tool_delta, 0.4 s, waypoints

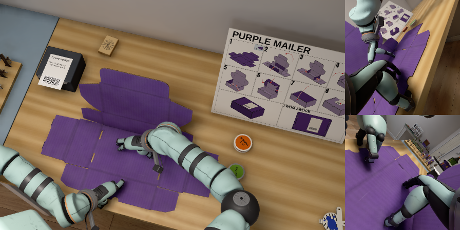R -129 1334 448, -2 100 2, -96 -3 29, 81, tips 13 -10 103, 18 89 104, 3 91 105. L -192 1345 317, 8 99 9, -68 12 -73, 30, tips 13 -10 91, 13 -69 92, 5 -36 62. Base. Camera 1346, -1 92 39, 100 1 0

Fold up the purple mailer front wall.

R500500511502501500492t501504500i500500500m499496502 L493487503500500500500t500500500i500500500m500500500 B500500500
